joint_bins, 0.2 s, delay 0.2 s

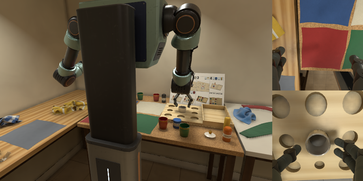R joints 23 -3 73 -3 -96 -89, 540 -213 78, 0 0 -100, 0 100 0, 67, tips 0 -43 145, 12 42 147, -12 42 146. L joints 4 38 118 43 -115 109, 406 358 223, 0 -1 -100, 0 -100 1, 126, tips 0 75 145, 12 -74 147, -12 -74 147. Torso joints 845. Base. Camera -592 -282 510, 90 34 -28, 35 -94 -2

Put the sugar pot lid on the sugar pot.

128 128 129 128 127 128 137 128 128 128 128 128 128 128 128 128 128 128 128 128 128 128 255 128 128 128 128 128 128 128 128 128 128 128 128 128
